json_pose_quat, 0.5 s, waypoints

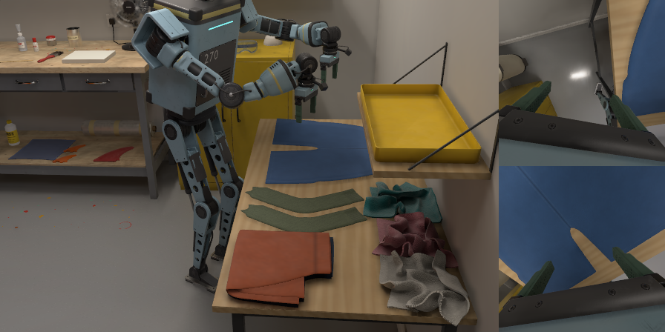R 499 5 951, 0 0 -100, 0 -100 0, 110. L 394 447 957, 0 0 -100, 0 -100 0, 110. Base. Camera 1391 -1769 1717, -49 75 -45, 84 54 -4
{"right": {"position": [0.499, 0.005, 0.951], "rotation": [0.000, -1.000, 0.000, 0.000], "gripper": 0.110}, "left": {"position": [0.394, 0.447, 0.957], "rotation": [0.000, 1.000, 0.000, 0.000], "gripper": 0.110}, "base": [0.000, 0.000, 0.000]}

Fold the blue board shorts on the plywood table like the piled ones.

{"right": {"position": [0.468, 0.030, 0.948], "rotation": [0.008, -0.996, -0.089, -0.025], "gripper": 0.095}, "left": {"position": [0.450, 0.428, 0.950], "rotation": [0.000, 0.998, 0.018, 0.054], "gripper": 0.093}}
